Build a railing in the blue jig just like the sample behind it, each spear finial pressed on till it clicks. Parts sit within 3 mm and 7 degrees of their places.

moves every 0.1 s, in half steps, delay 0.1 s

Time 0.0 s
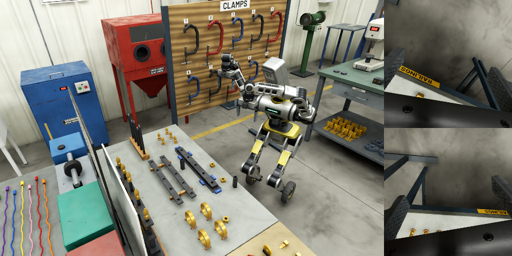C532 R555672660500600500575500434110e575652720 L580695587500600500575500434110e650654576

hold
R500496500 L500496500
R500488500e500488500 L500488500e500488500
R500476500e500474500 L500476500e500474500
R500464500e500464500 L500464500e500464500
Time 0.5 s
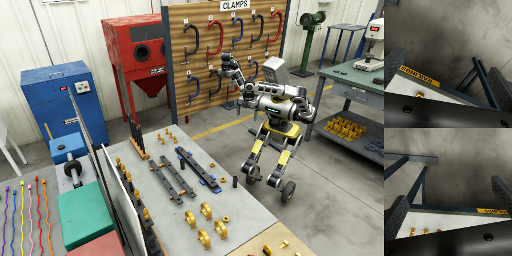C532 R555670660500600500575500434110e575651720 L580693587500600500575500434110e650653576

R500454500e501458497 L500454500e498460501
R500450500e500456496 L500448500e499458503
R500454500e501458497 L500454500e499458503
R500460500e500460500 L500460500e500460500
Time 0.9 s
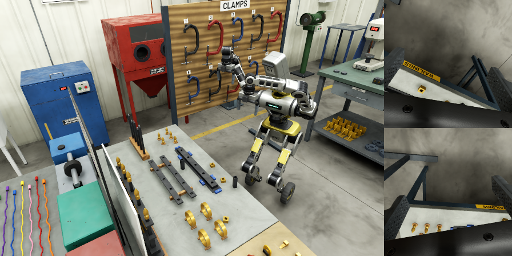C532 R555660660500600500575500434110e575642719 L580683587500600500575500434110e650644577

R500460500e500460500 L500462500e500460500
R500460500e500460500 L500460500e500460500
R500462500e501460502 L500462500e500460500
R500462500e501460502 L500462500e499460498
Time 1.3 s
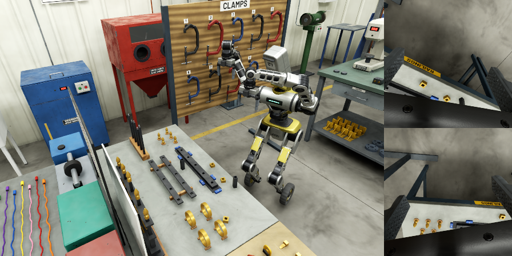C532 R555651660500600500575500434110e575633719 L580674587500600500575500434110e650635577

R500460500e500460500 L500462500e501460497
R500458500e500460500 L500458500e500460500
R500460500e500460500 L500460500e500460500
R500462500e500460500 L500460500e500460500
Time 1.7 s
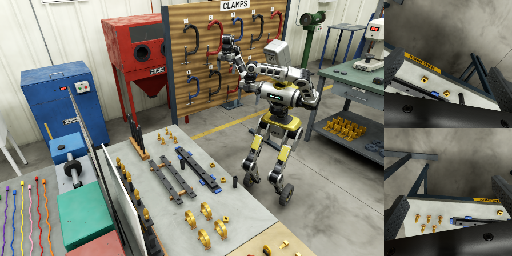C532 R555642660500600500575500434110e576624719 L580665587500600500575500434110e650626577

R500462500e500460500 L500460500e500460500
R500460500e500460500 L500462500e500460500
R500464500e499462503 L500466500e502460499
R500472500e498464505 L500472500e503460496
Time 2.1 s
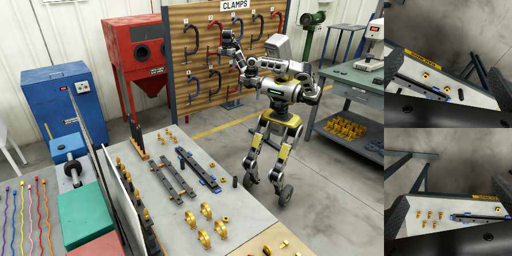C532 R555633660500600500575500434110e576615719 L580657587500600500575500434110e650617577

R500484500e498478505 L500484500e503474496
hold
hold
L500498500
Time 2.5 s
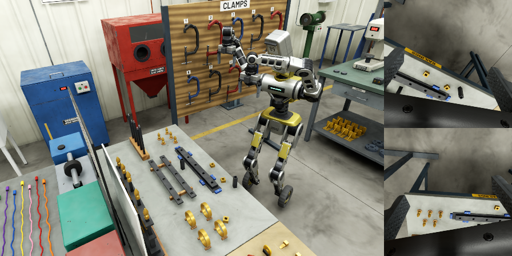C532 R555631660500600500575500434110e575610720 L580654587500600500575500434110e651612576

hold
hold
B503500500
B511500499
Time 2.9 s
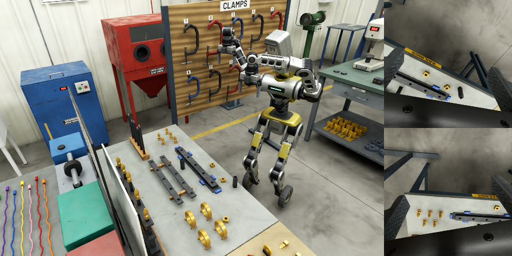C532 R555631660500600500575500434110e575610720 L580654587500600500575500434110e651612576

B524500498
B537500497
B548500497
B555500496
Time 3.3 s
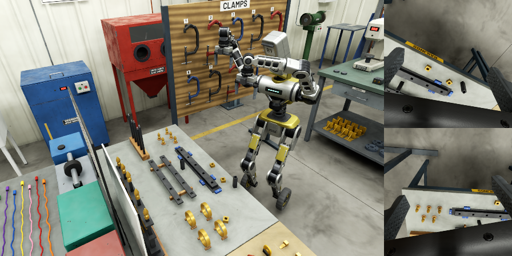C532 R547631652500600500574500433110e569610713 L572654579500600500575500433110e644612569

B560500496
B562500495
B560499495
B555499496
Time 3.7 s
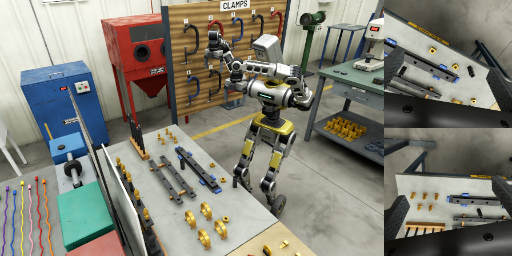C532 R529631633500600500574500432110e553610695 L553654560500600500574500432110e626612550

B548500497
B538500497
B526500498
B513500499
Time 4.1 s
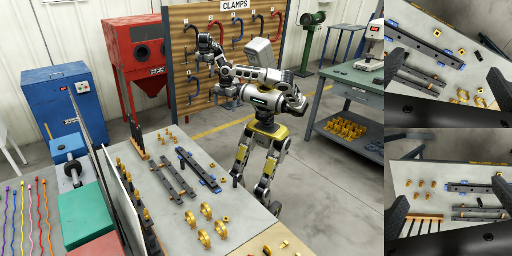C532 R515631619500600500573500432110e539610680 L539654546500600500573500432110e610612534

B507500496
B514500488
B529500477
B544499466
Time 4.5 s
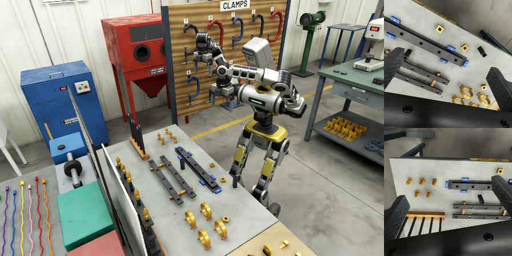C532 R513630619499600500571500430110e536610677 L534653545500600500571500430110e604612530

R494504496 L494502496 B554498458
B558497454
R499500503 B558497454
B554498457
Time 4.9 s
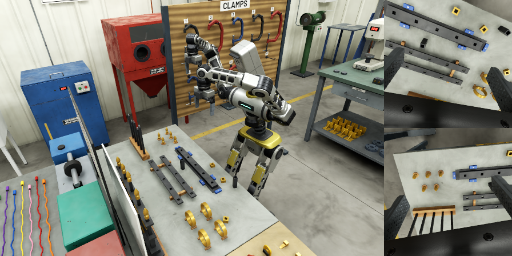C532 R496631615500600500561500421110e529610671 L508654539500600500561500421110e579612517

L500500500 B547499463
B535499472
R503498501 B521499483
L505498502
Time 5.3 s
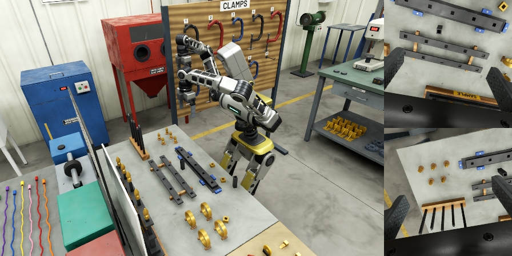C532 R483631614500600500553500415110e521610666 L487654537500600500553500415110e553612507

R504498500
hold
hold
hold
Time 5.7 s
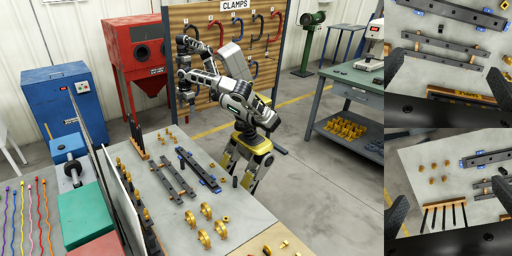C532 R484630614500600500553500415110e520610666 L488654538500600500553500415110e551612507

hold
L500500500
hold
hold
hold
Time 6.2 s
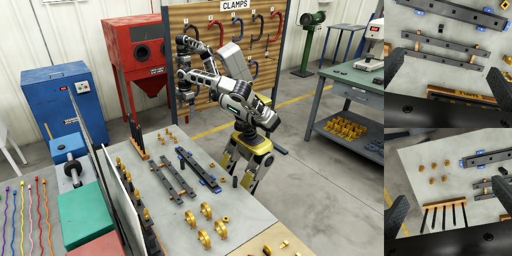C532 R483631614500600500553500415110e520610666 L487654538500600500553500415110e551612507

hold
R498504505500502500500
R492512515499508498500
R484524526499514498500
R477536538499520498500
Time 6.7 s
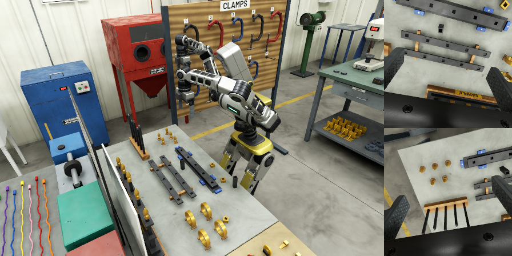C532 R483632616500600500550500414110e520611667 L487654538500600500553500415110e551612507

R472550547498524496500
R469564551499528494500
R469580551501530493500e479560544
R472594547503530492500e473572545
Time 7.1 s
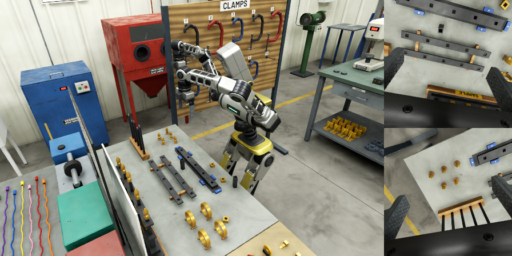C532 R477643625503600498534497406110e518620675 L487654538500600500553500415110e551612507

R474606537502528490500e468580540
R478614524504526489500e465586533
R484620508506522490500e459592525
R488622490505516493500e453598514
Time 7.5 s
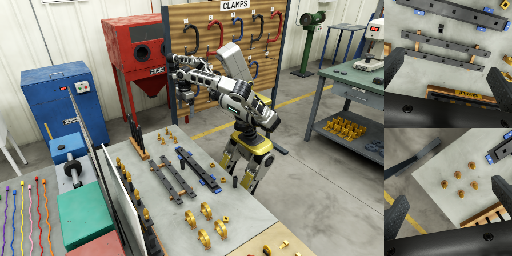C532 R471666634511599499513497401110e511637684 L487654538500600500553500415110e551612507

R494620470504510496500e453594503
R504614454505504497500e448590490
R510602439505500502500e446588480
R514590429503496505500e445584469
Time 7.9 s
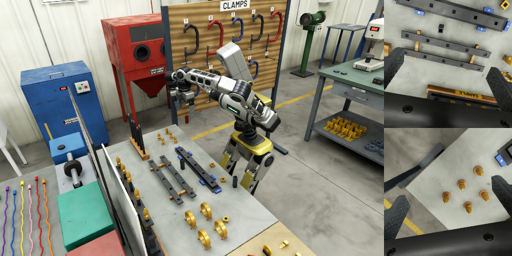C532 R470692628515599502504501400110e500658684 L487654538500600500553500415110e551612507

R519576426501492506500e448572463
R525562423500490509500e453558459
R525548425498490510500e456548457
R526538431495490509500e464538458
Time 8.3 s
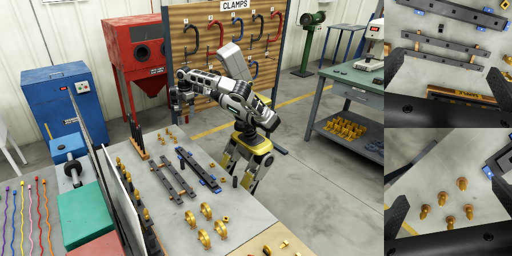C532 R474710612509599504509503400110e488675676 L487654538500600500553500415110e551612507

R526528440494490510500e471532459
R523520451495490509500e475528463
R518512464496492506500e481516471
R513508476497496504500
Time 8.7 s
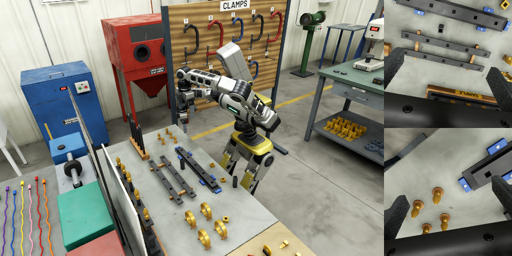C532 R480717598502600502516501401110e481683666 L487654538500600500553500415110e551612507

R507504488497498504500
hold
hold
hold
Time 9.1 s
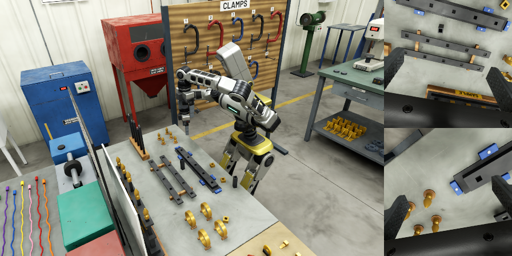C532 R482718595499600500518500402110e480684664 L487654538500600500553500415110e551612507

R497502481499510498460e488502479 L504506489500488500460
R496506460500522500460e473504460 L510514479500476500460
R495508445500530500460e466502445 L513520471500470500460
R494508438500534500475e465498439 L514520469500466500480
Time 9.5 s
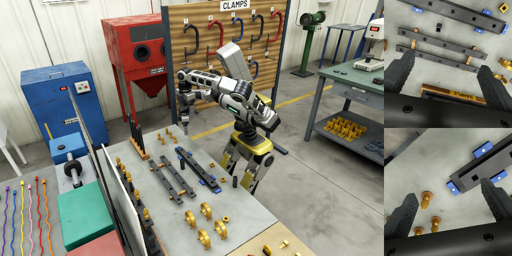C532 R481718591500600500510500401070e477684660 L488655536500600500560500420070e552611505

R493508436500534500500e466488441 L514520469500462500500
R493508436500534500500e470482444 L513520467500462500500
R491508437500534500500e474482444 L514522466500464500500
R491508437498534501500e480490441 L515522468500464500500
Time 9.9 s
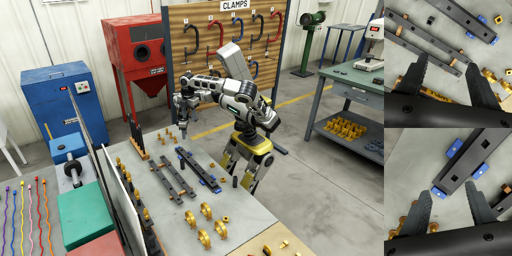C532 R480720577500600501484501401045e470682646 L491660529500600500580500440050e557610500

R493508436498534501500e484500441 L514520469500464500500
R494508438500534500500 L514520469500464500500
R491510437500534500500 L514522469500464500500
R493512436498534501500e490488444 L515522468500464500500
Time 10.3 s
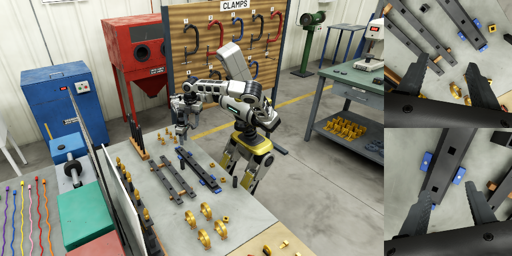C532 R479722563500600501459500409045e466682632 L494665522500600500593500464050e562609496

R494514438498534501500e493486445 L514520469500464500500
R492514439500534500500 L514520469500464500500
R492518439500534500500 L513522467500464500500e515508472
R495518440498532501500 L514522466500464500500e514512471
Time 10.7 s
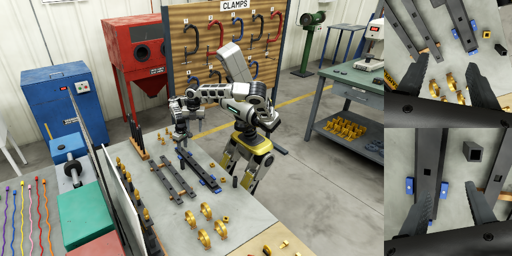C532 R477725549500600501437501423045e465681619 L498669515500600500600500491050e566608492

R497516448498528501500 L515522468500464500500e514514469
R496512460498524501500 L514520471500462500500e514514469
R498508479 L514522469500462500500e513518467
R499504494500504500500 L513522467500464500500e513516471
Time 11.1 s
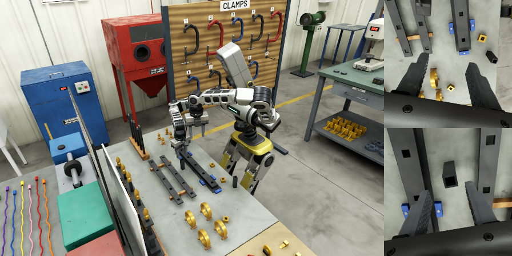C532 R476728538500600500421500439045e467683609 L501674508500600500598500520050e569611485

L514522469500464500500e514512475
L514520469500464500500e514516473
L515520468500464500500e514516475
L515522468499464498500e514518475
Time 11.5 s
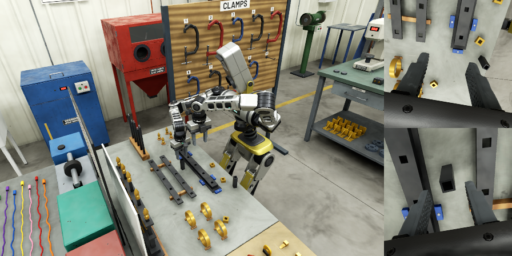C532 R476729537500600500420500440045e467683608 L504679501500600500589500546050e573615479

L514522469499464498500e514520473
L514522469500464500500e515524472
L515522468500464500500e517524471
L514522466500464500500e517518476
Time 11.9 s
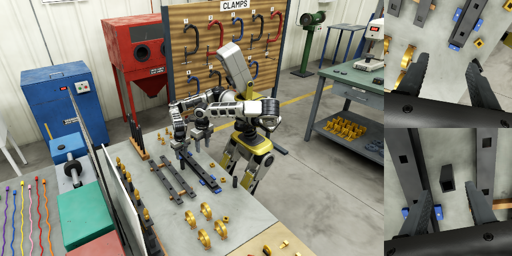C532 R476729537500600500420500440045e467683608 L507684494500600500572500569050e576619473

L513520467500464500500e517522476
L514522469500464500500e516524479
L514522469500464500500e517520480
L514520469498464501500e516524479
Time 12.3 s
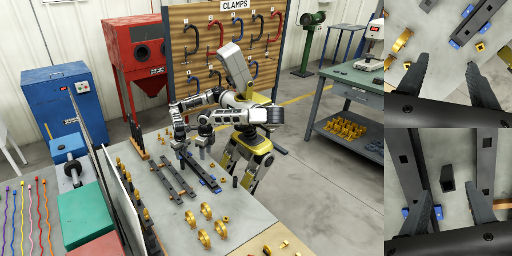C532 R476729537500600500420500440045e467683608 L511689486500600501550500586050e580624468

L515522468500464500500e517524480
L514522469500464500500e517524480
L512518474500468500500e514524482
L510514479499476498500e512518488
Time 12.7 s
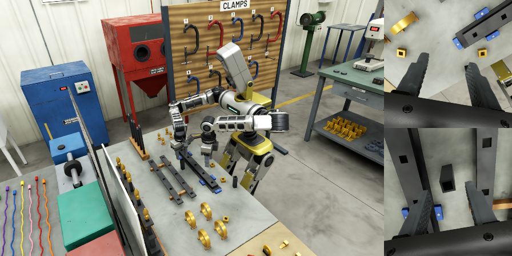C532 R476729537500600500420500440045e467683608 L514694479500600500525500597050e584630464

L506508486499486498500
hold
L500500500
hold
